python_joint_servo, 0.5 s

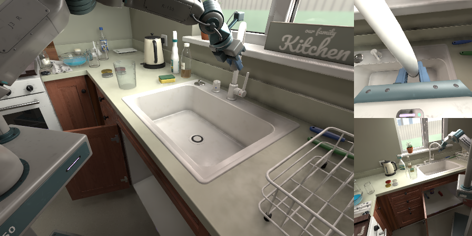R joints -66 49 -44 70 60 35 141, 627 531 1131, 49 49 -72, 71 -71 0, 23. Torso joints 583. Camera 541 -181 1318, -16 84 -52, 98 20 0
arm.servo_j([-1.150, 0.859, -0.770, 1.215, 1.051, 0.612, 2.462])
arm.gripper.move(0.023)
torso.move(0.583)

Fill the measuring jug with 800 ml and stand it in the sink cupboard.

arm.servo_j([-1.364, 0.796, -0.824, 1.373, 1.013, 0.526, 2.550])
arm.gripper.move(0.020)
